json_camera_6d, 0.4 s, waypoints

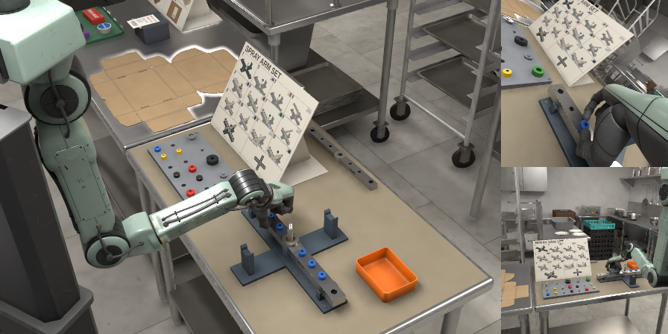R 60 139 1780, 8 74 66, 55 -59 59, 6, tips 19 38 127, 27 73 131, 8 54 76, -13 51 68. Base. Camera 1265, -4 -78 -62
{"arm": {"position": [0.060, 0.139, 1.780], "rotation": [-0.834, -0.312, 0.454, 0.545, -0.593, 0.593], "gripper": 0.006, "thumb": [0.019, 0.038, 0.127], "index": [0.027, 0.073, 0.131], "middle": [0.008, 0.054, 0.076], "ring": [-0.013, 0.051, 0.068]}, "base": [0.000, 0.000, 0.000]}

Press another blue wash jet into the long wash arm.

{"arm": {"position": [0.039, 0.115, 1.788], "rotation": [-0.834, -0.313, 0.455, 0.546, -0.592, 0.592], "gripper": 0.012, "thumb": [0.020, 0.034, 0.127], "index": [0.026, 0.078, 0.131], "middle": [0.008, 0.053, 0.079], "ring": [-0.013, 0.050, 0.071]}, "base": [0.000, 0.000, 0.000]}
